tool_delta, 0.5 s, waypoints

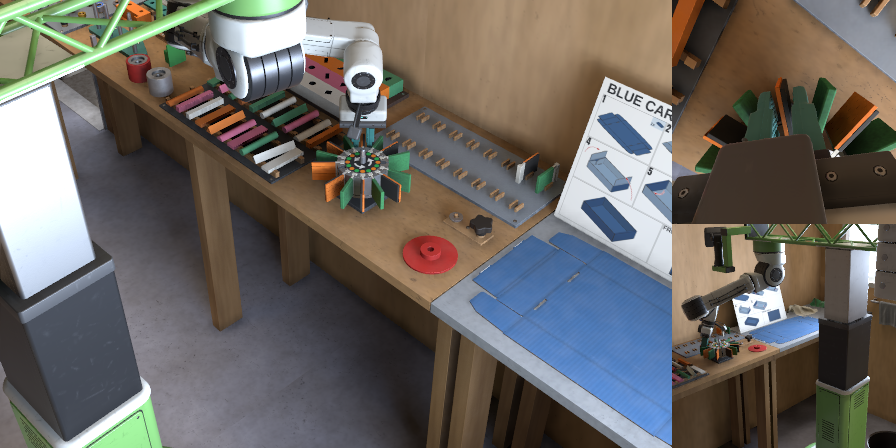R 45 1096 1532, 1 97 26, 100 0 -3, 18. Base. Camera 1161, -1 65 76, 100 1 0

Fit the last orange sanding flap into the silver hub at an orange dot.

R509510466500500500506 B500500500
